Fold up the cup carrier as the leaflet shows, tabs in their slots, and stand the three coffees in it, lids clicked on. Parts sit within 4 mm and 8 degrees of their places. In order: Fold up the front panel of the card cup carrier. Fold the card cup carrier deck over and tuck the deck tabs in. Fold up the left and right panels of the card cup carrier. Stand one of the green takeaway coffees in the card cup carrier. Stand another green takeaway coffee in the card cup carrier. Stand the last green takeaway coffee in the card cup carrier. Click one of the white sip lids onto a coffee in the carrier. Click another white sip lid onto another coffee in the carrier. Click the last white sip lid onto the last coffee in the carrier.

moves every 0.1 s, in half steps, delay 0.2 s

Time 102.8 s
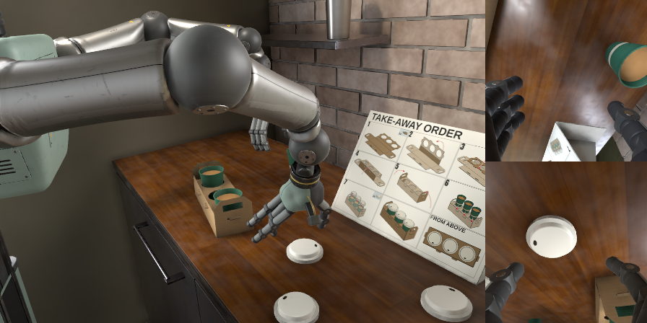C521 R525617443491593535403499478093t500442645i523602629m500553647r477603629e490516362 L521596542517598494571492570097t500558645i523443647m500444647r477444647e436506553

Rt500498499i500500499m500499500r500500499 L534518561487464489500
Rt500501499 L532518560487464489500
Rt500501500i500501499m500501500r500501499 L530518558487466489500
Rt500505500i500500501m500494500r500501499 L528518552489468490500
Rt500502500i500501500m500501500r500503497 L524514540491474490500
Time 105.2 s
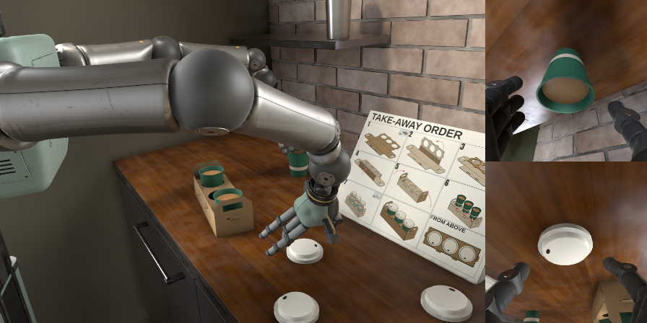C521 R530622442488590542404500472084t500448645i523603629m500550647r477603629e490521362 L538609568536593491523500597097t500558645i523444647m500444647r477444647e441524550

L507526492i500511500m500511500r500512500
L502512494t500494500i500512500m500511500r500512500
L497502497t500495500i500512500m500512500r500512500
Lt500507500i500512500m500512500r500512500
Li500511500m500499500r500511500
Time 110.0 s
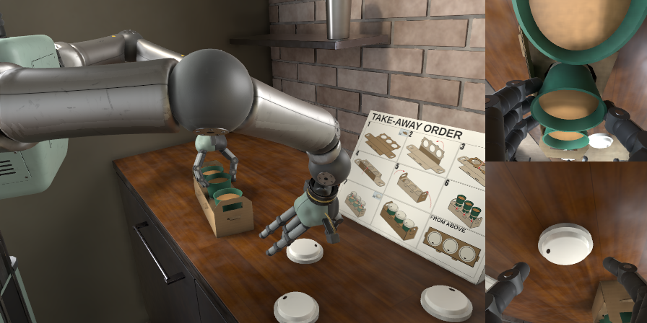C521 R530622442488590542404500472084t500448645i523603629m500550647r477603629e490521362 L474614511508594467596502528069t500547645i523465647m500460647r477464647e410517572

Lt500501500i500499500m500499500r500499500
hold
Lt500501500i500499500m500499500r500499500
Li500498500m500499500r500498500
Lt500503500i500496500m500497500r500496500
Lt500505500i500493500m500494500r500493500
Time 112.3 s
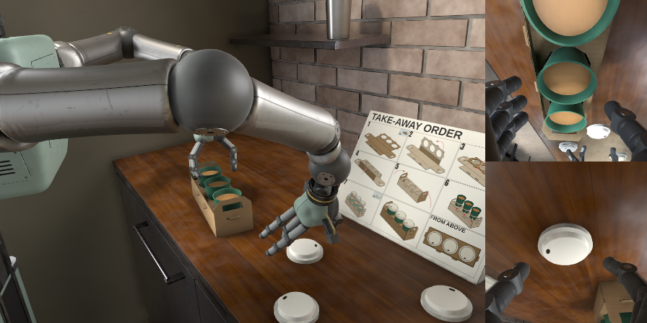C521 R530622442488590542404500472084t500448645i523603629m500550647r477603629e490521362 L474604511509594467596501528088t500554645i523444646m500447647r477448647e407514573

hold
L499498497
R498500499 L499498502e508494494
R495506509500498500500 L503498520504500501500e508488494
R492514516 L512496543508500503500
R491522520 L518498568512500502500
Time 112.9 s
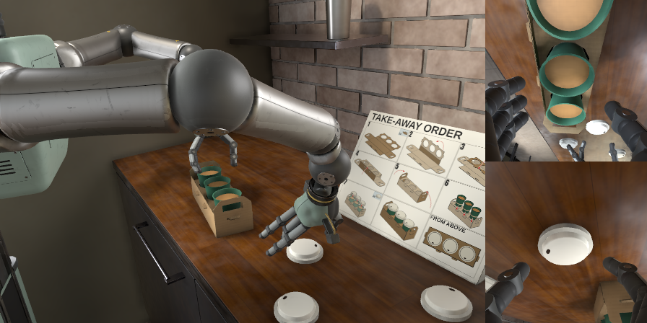C521 R530622442488590542404500472084t500448645i523603629m500550647r477603629e490521362 L475601512508594467596502528089t500554645i523446647m500447647r477448647e407513573

R491530518t500501500m500498500 L522498587514502503500
R493534514t500505500m500495500 L525496596516502503500
R495530513t500508500m500492500 L525496596516502503500
R495518507t500511500m500489500 L525496596516502503500
Rt500509500m500488500 L526496594516500503500e529484483
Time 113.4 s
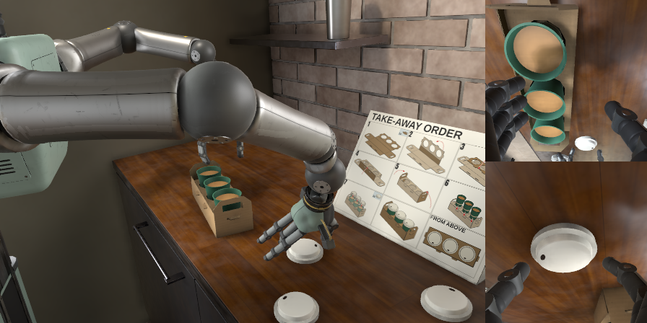C521 R528629447487590542404500471082t500449645i523603629m500549647r477603629e491526367 L480601531505597477596501527089t500554645i523446647m500447647r477448647e408510572

Rt500507500m500488500 L526496594516500502500
Rt500495500m500498500 L526496594516502502500
Rt500497500i500498502m500495499r500496503 L524496593516502503500
Rt500498500i500496504m500496499r500494505 L524496587516502503500
Rt500504499i500495504m500494499r500494505 L519498571514500503500
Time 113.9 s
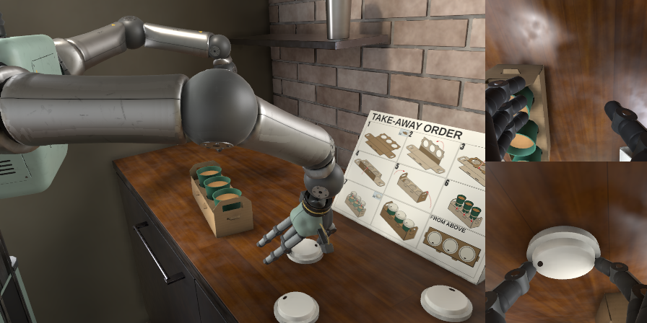C521 R528632448487590542404500471067t500456645i523603629m500540647r477603629e491527368 L487601559502600490597501526089t500554645i523446647m500447647r477448647e414507568

Rt500505500i500496504r500494504 L511498546510500501500
Ri500497503r500494504 L505496523
Rt500503500i500496503r500495504
Ri500498501 L497498497
R496494499i500499500
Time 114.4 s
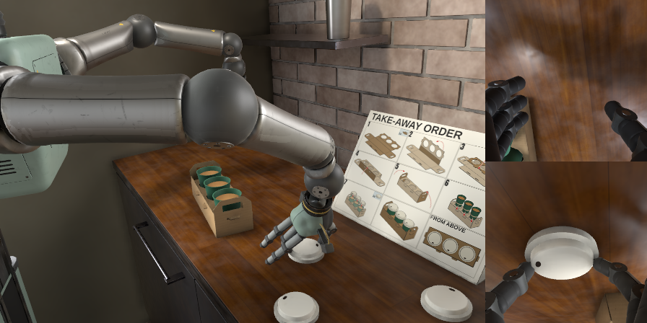C521 R528632448487590542404500471067t500454645i523598633m500538646r477594636e491527368 L492601576500600500597501525089t500554645i523446647m500447647r477448647e421507564

R496478499i500498501e499484504
R495458502i500496503
R483440511
R469432523
R457424531500498500500
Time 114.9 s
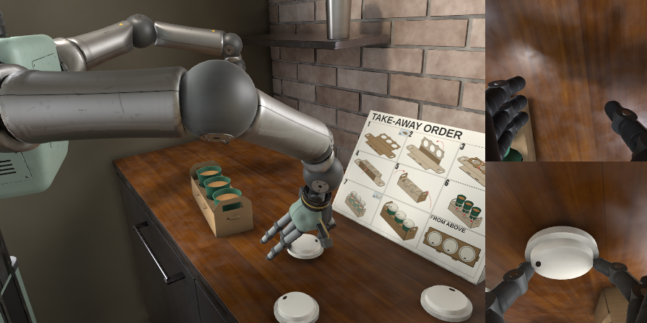C521 R528627449487590542404500471067t500454645i523593636m500538646r477592638e491524367 L492601576500600500597500525089t500554645i523446647m500447647r477448647e421507564

R450420539
R443424546
R437434552499498502500
R430450558e501472534
R424464564500498500500
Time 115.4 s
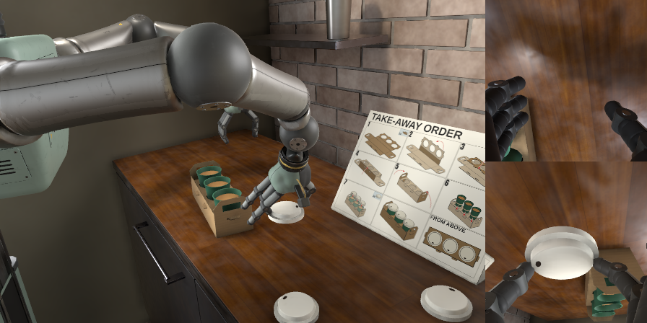C521 R516607458488590542404501470067t500454645i523591638m500538646r477591638e490513365 L492601576500600500597500525089t500554645i523446647m500447647r477448647e421507564

R422474564500498500500
R420480565
R422482564502498501500
R423482560502496501500
R438484548
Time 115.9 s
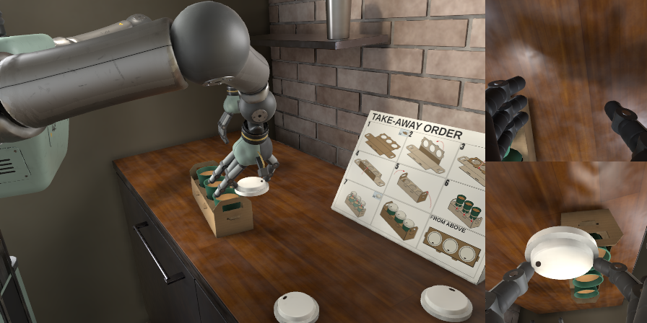C521 R496598475487590541405500469067t500454645i523591638m500538646r477591638e491508375 L492601576500600500597500525089t500554645i523446647m500447647r477448647e422506564

R456488535
R477492517e496490524
Re498496512
R498498495
hold
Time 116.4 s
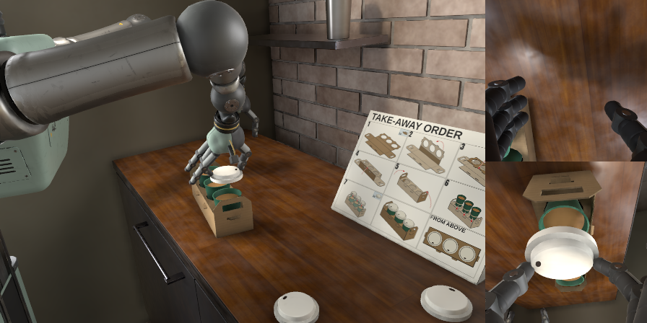C521 R482595488486590542405500467067t500454645i523591638m500538646r477591638e490507385 L492601576500600500597500525089t500554645i523446647m500447647r477448647e422507564

hold
hold
L496498499
R499500497
L497498497
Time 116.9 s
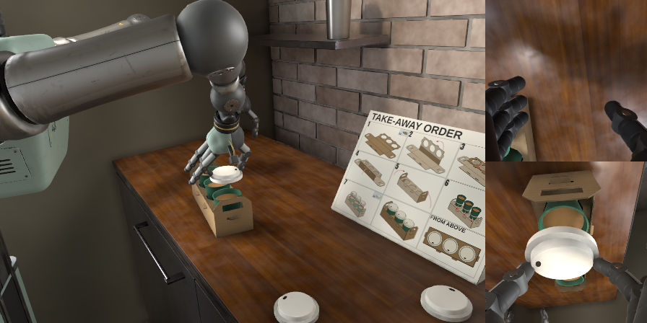C521 R482595487485590542405500467067t500454645i523591638m500538646r477591638e490507385 L492601575500600500597500525089t500554645i523446647m500447647r477448647e422506564

R499498496
hold
hold
R496512499
R496526501498500499500
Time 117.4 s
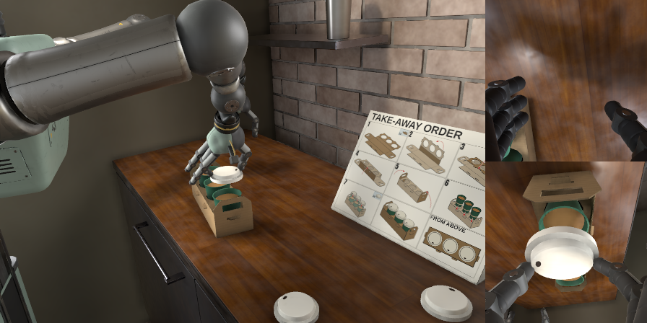C521 R482595487485590542405500467067t500454645i523591638m500538646r477591638e490507384 L492601576500600500597500525089t500554645i523446647m500447647r477448647e421506564

R496532501
R496530501
R494530498
R496526499
R496524499
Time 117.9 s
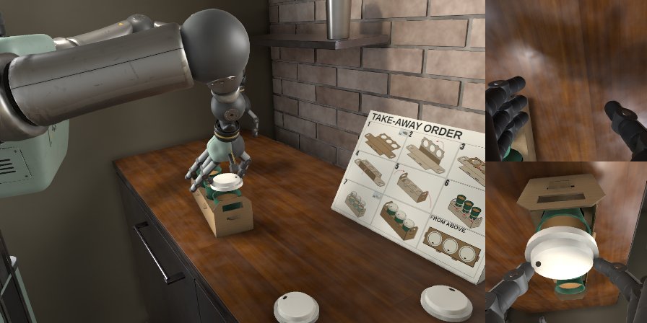C521 R481601488485590541405500467067t500454645i523591638m500538646r477591638e491511387 L492601576500600500597500525089t500554645i523446647m500447647r477448647e421506564

R497520497
R499516497
R499514497
R499514497
R499514497
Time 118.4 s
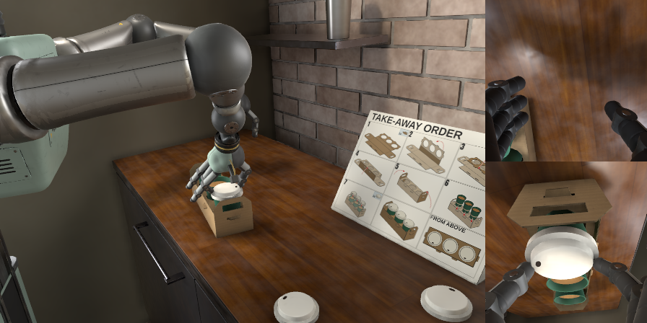C521 R481608488485590541405500467067t500454645i523591638m500538646r477591638e491515388 L492601576500600500597500525089t500554645i523446647m500447647r477448647e421506564

R499514496
R498516495
R498518495
R499516496
hold
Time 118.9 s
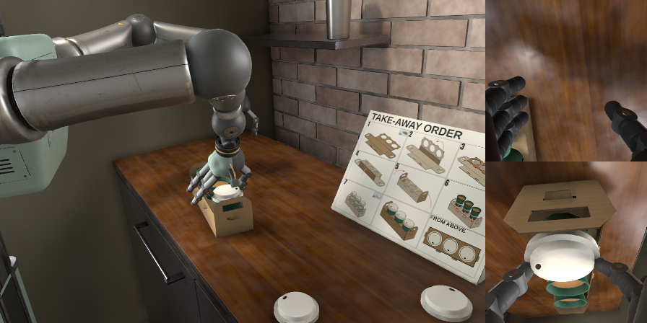C521 R481610488486590542405500467068t500454645i523591638m500539646r477591638e491517388 L492601575500600500597500525089t500554645i523446647m500447647r477448647e421506564

hold
R498520495
R498522495
R498522493
hold
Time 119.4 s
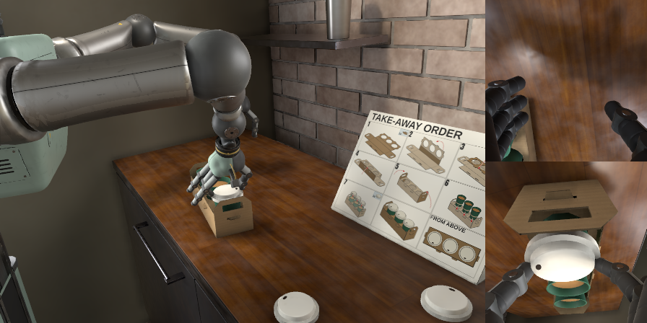C521 R481610488486590542405500467068t500454644i523591638m500540645r477591638e491517388 L492601575500600500597500525089t500554645i523446647m500447647r477448647e422507564

hold
R498512493
R498504495e501494504
R498498495
R498492495t500502500m500495500r500501499
R498492495t500501500m500498500r500500499
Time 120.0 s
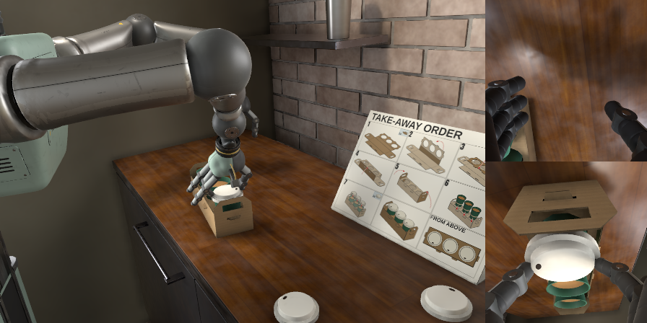C521 R481610488485590541405500467068t500454645i523591638m500539646r477591638e491516388 L492601576500600500597500525089t500554645i523446647m500447647r477448647e422506564

R497494497501500498500t500500499m500501500r500500501
Rt500499500
Rm500502500
Rt500498500m500502499
R499498497t500496500m500504499
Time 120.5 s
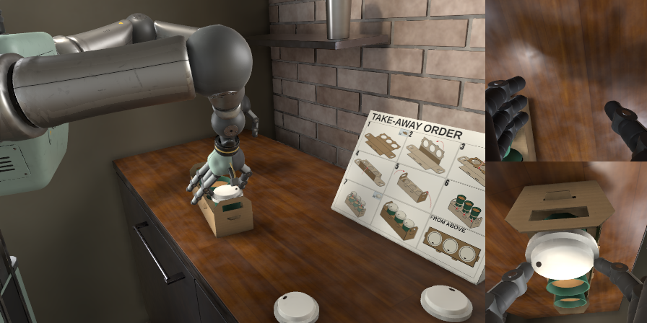C521 R481609488486590541405500468069t500453644i523591638m500540646r477591638e491515388 L492601576500600500597500525089t500554645i523446647m500447647r477448647e421506564

Rt500493500i500504497m500509500r500504497
Rt500495501i500508494r500508494
Rt500498500i500509493r500509493
Ri500508494r500507494
Rt500501500i500505496r500505496
hold
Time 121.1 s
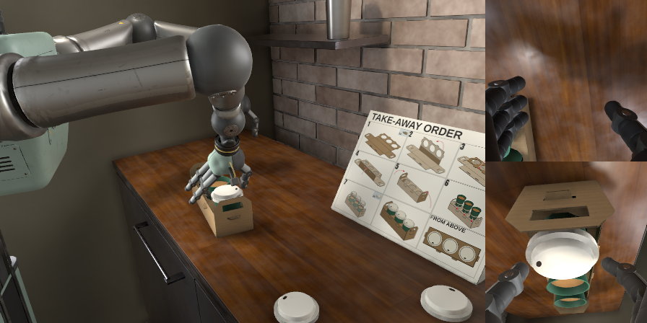C521 R481609488486590541405500467084t500447645i523597634m500548646r477597634e491515388 L492601576500600500597500525089t500554645i523446647m500447647r477448647e422506564

Ri500501499r500502498
hold
hold
R499494497i500502498r500503497
R499476497r500504496
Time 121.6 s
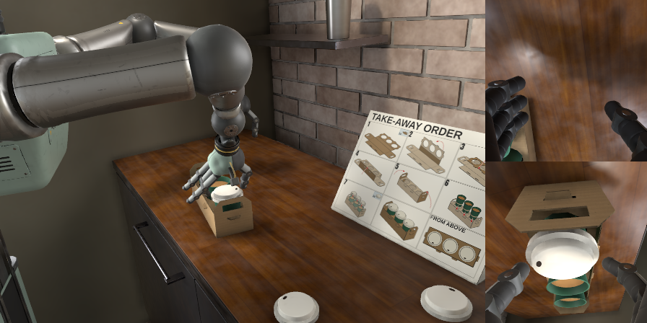C521 R481609488486590541405500467083t500448645i523601630m500549646r477601631e491515388 L492601576500600500597500525089t500554645i523446647m500447647r477448647e422506564

R498456493r500504496
R504454476
R514464454
R526490428
R535512408e497502425
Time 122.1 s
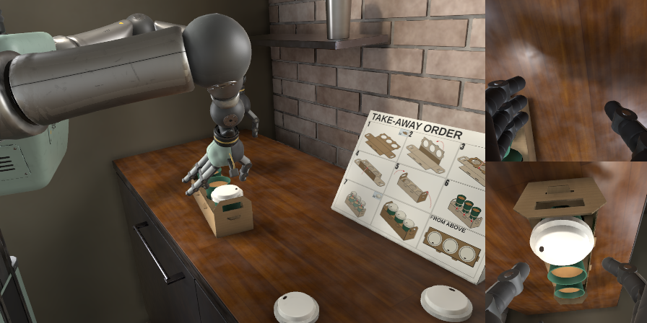C521 R482602486486590541405501467083t500448645i523601631m500549646r477599632e491511385 L492601576500600500597500525089t500554645i523446647m500447647r477448647e422506564

R539522397e494504417
R536522398e490510420
R536522400e487508423
R533524401
R536522400
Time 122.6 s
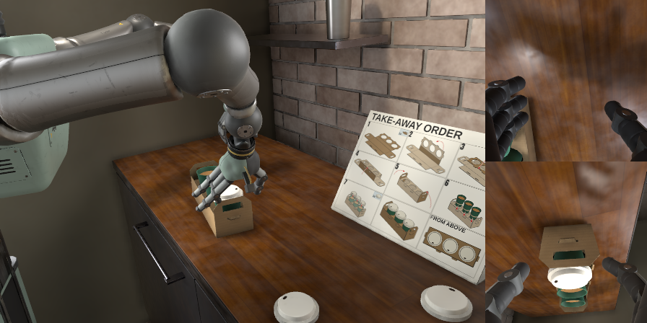C521 R491604463486590541405501467083t500448645i523601631m500549646r477599633e490511363 L492601575500600500597500525089t500554645i523446647m500447647r477448647e421506564

R536524398
R538524399
R538524401e476506447
R537522403e478504456
R535522402e476506453
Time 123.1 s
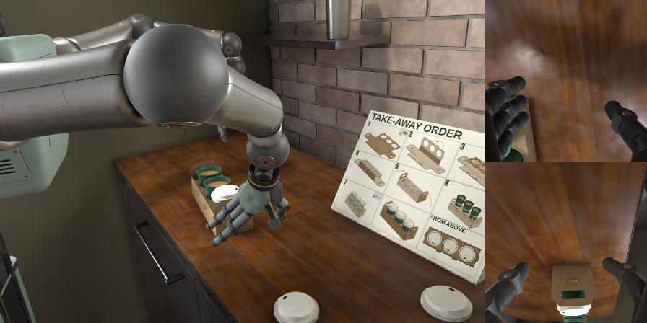C521 R502611436486590541405501467083t500448645i523601631m500549646r477599633e484514343 L492601576500600500597500525089t500554645i523446647m500447647r477448647e421507564

R536522400e477508458
R538524401e479518463
R536522405e482522468
R533522408499500502500
R526516427
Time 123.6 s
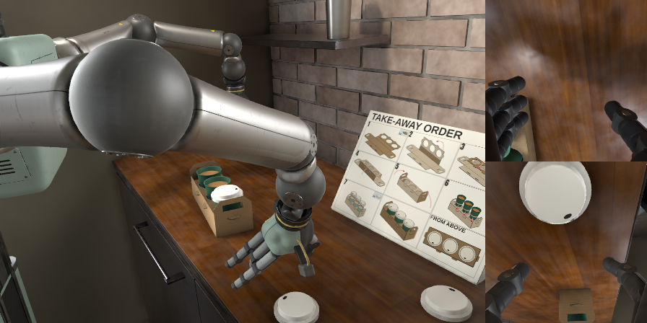C521 R513617409487590541405501467083t500448645i523601631m500549646r477599633e477516329 L492601575500600500597500525089t500554645i523446647m500447647r477448647e421507564

R518512449r500504496
R508506473
R501500492
hold
Rr500504496
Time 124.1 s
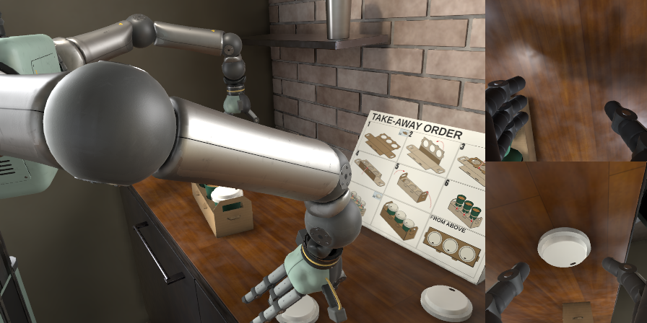C521 R520622392485590541406500467083t500448645i523601631m500549646r477599633e474519325 L492601575500600500597500525089t500554645i523446647m500447647r477448647e421507564

hold
hold
R497498501
Rr500504496
R497498501
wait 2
Rr500504496
R495498507
R493500519503502499500
R493506525r500507494
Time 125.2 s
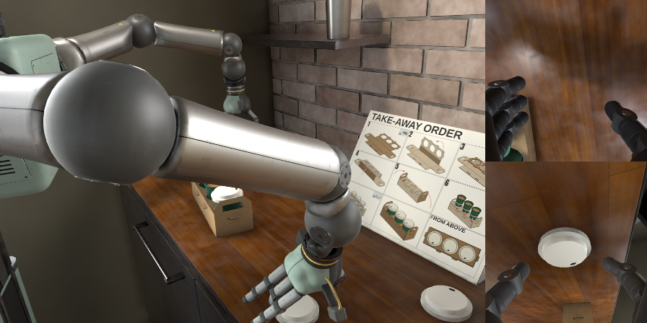C521 R520622392486590541405500467083t500448645i523601631m500549646r477598633e474519325 L492601575500600500597500525089t500554645i523446647m500447647r477448647e421507564

R493518521
R493526514r500504496
R493528513
R493528513t500504500i500502498m500495500
R493526513t500507500m500492500
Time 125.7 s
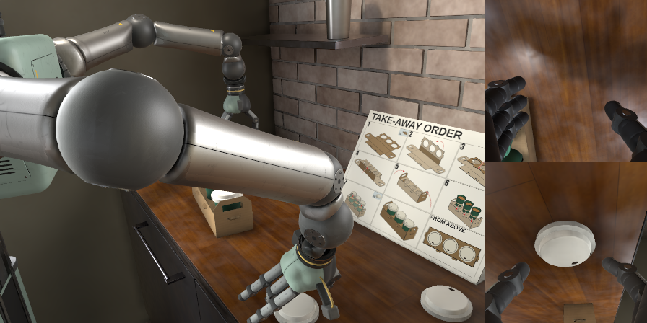C521 R518625398486590542405500468083t500448645i523601631m500549646r477603629e475521327 L492601575500600500597500525089t500554645i523446647m500447647r477448647e421507564

R495518509t500511500m500489500
Rt500510500i500502498m500488500
R498500499500500500500t500508500m500488500
Rt500496500m500497500
Rt500497500i500501499m500496500r500503497
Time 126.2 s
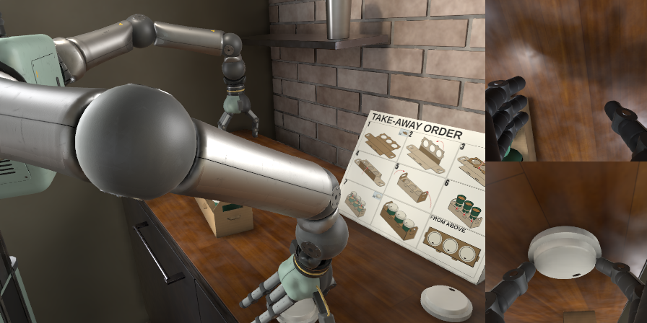C521 R517631400486590542405500468066t500456645i523600631m500539646r477598633e477524329 L492601575500600500597500525089t500554645i523446647m500447647r477448647e421507564

Rt500498500i500499501r500501499
Rt500504500i500498502m500494500r500499500
Rt500504500i500498502
Ri500498502r500501500
Rt500504500
